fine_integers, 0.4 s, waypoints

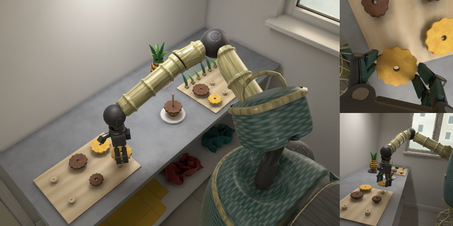R 629 115 867, -1 1 -100, 86 -51 -1, 89. Base. Camera -132 499 1997, 51 -45 -73, -66 -75 -1
62895,11476,86668,-27188,-15441,-11,8871,0,0,0

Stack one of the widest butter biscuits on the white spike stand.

65693,-3067,92545,-27487,-14870,94,8575,-4,0,-1
